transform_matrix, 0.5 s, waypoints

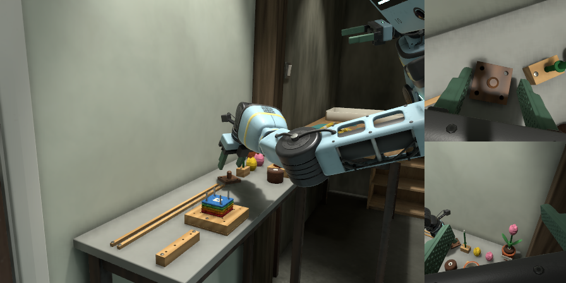R 387 -320 480, 94 29 -17, 33 -90 30, 110. L 681 -15 59, 43 -31 -85, -59 -81 0, 58. Camera 234 955 362, 46 -86 -21, -88 -47 1
right matrix: 0.069 0.329 0.942 0.387 0.341 -0.895 0.287 -0.320 0.937 0.301 -0.174 0.480; gripper: 0.110
left matrix: 0.687 -0.585 0.430 0.681 -0.496 -0.811 -0.310 -0.015 0.530 0.000 -0.848 0.059; gripper: 0.058

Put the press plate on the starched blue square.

left matrix: 0.687 -0.585 0.431 0.680 -0.495 -0.811 -0.311 -0.014 0.531 0.001 -0.847 0.030; gripper: 0.032
